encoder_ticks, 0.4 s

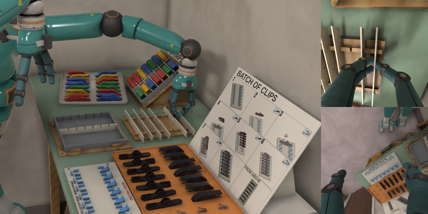R joints 131 88 -62 114 125 -112 -25, 382 -255 1112, 0 0 -100, 0 100 0, 126, tips 0 -75 146, 12 74 147, -12 74 147. L joints 112 59 -96 50 -67 83 44, 639 342 833, -9 -5 -99, 84 53 -10, 0, tips 0 9 146, 12 -7 147, -12 -7 147. Torso joints 388. Base. Camera 881 -1247 1545, -18 90 -40, 98 21 5
3533,3048,1348,3340,3465,768,1758,126,0,-75,146,12,74,147,-12,74,147,3319,2721,955,2617,1284,2989,2549,0,0,9,146,12,-7,147,-12,-7,147,388,0,0,2048

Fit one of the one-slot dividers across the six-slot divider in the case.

3534,3048,1349,3340,3466,767,1759,126,0,-75,146,12,74,147,-12,74,147,3365,2777,944,2731,1286,2996,2612,0,0,-19,127,12,14,134,-12,15,134,388,0,0,2048
